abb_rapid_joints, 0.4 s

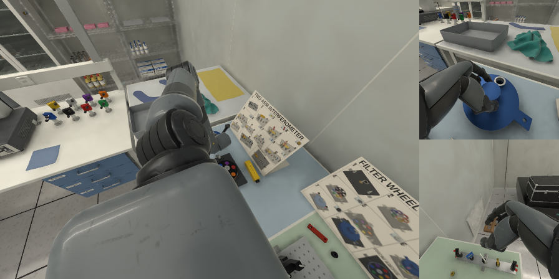R joints -24 28 44 134 17 -83 86, 337 -624 398, 64 -5 -77, -9 -100 -1, 19, tips 17 22 123, 26 71 125, 6 44 75, -13 40 66. L joints 42 81 -114 102 30 -66 -139, 331 574 44, 43 34 -83, 69 -72 6, 26, tips 16 -16 123, 26 -73 125, 6 -44 73, -13 -40 65. Torso joints 874. Base. Head 66 53. Camera 81 68 761, 25 55 -79, 91 -41 0
T_ROB_R: MoveAbsJ [-24.1,27.7,44.4,134.5,16.6,-83.0,86.4], vmax, fine, tool0;
T_ROB_R: g_MoveTo 19.0;
T_ROB_R: Set_thumb [16.8,21.9,123.4];
T_ROB_R: Set_index [25.7,71.0,125.1];
T_ROB_R: Set_middle [5.6,43.7,74.6];
T_ROB_R: Set_ring [-13.1,40.3,66.2];
T_ROB_L: MoveAbsJ [42.3,81.0,-114.1,102.4,29.5,-65.7,-138.9], vmax, fine, tool0;
T_ROB_L: g_MoveTo 26.3;
T_ROB_L: Set_thumb [16.3,-15.9,123.5];
T_ROB_L: Set_index [25.9,-73.2,124.7];
T_ROB_L: Set_middle [5.6,-44.2,73.4];
T_ROB_L: Set_ring [-13.2,-40.4,64.9];
Set_torso [873.7];
Set_base [0.0,0.0,0.0];
Set_head [65.9,52.6];

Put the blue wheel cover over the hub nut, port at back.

T_ROB_R: MoveAbsJ [-24.1,27.7,44.5,134.4,16.7,-82.9,86.3], vmax, fine, tool0;
T_ROB_R: g_MoveTo 19.3;
T_ROB_R: Set_thumb [16.8,22.3,123.4];
T_ROB_R: Set_index [25.4,71.1,125.0];
T_ROB_R: Set_middle [5.6,43.7,74.7];
T_ROB_R: Set_ring [-13.3,39.8,66.0];
T_ROB_L: MoveAbsJ [43.1,83.4,-113.9,105.0,29.4,-66.6,-139.6], vmax, fine, tool0;
T_ROB_L: g_MoveTo 10.5;
T_ROB_L: Set_thumb [19.8,-47.5,115.5];
T_ROB_L: Set_index [23.9,-42.0,113.6];
T_ROB_L: Set_middle [5.6,-44.1,69.5];
T_ROB_L: Set_ring [-13.2,-40.4,61.0];
